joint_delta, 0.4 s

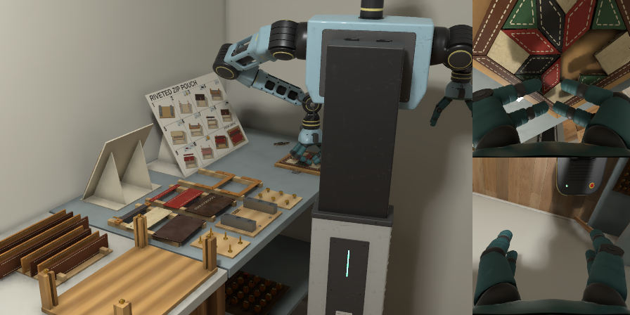R joints 29 86 -41 142 78 -86 -35, 304 -275 195, 0 0 -100, 0 100 0, 112, tips 19 -66 131, 19 66 131, -19 66 131, -19 -66 131. L joints 58 55 -107 123 -127 65 17, 272 172 12, -7 -5 -100, 49 -87 0, 23, tips 19 19 109, 19 -20 109, -19 -11 108, -19 10 108. Torso joints 841. Base. Camera -1571 -73 739, 90 25 -35, 27 -96 0

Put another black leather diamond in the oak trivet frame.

R500499500500500499500500t500500500i500500500m500500500r500500500 L522535542472575498515510t500505501i500494501m500487501r500514501 B500500500
